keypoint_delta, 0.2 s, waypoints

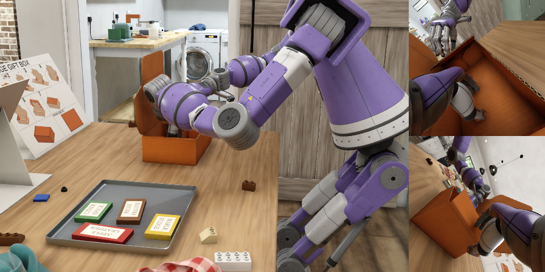R -70 373 1539, -64 70 -33, -17 -54 -82, 46, tips 15 15 125, 20 76 125, 4 78 125, -12 79 122. L -90 448 1374, -1 100 -5, -20 -5 -98, 47, tips 15 -15 124, 21 -78 126, 4 -78 126, -12 -78 121. Base. Camera 1248, 0 29 96, 100 -1 0

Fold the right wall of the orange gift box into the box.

R499524478492497520490499509t500500500i501502501m500500500r500500500 L502509502497497489500501500t500500500i501489501m500499500r500500500 B500500500
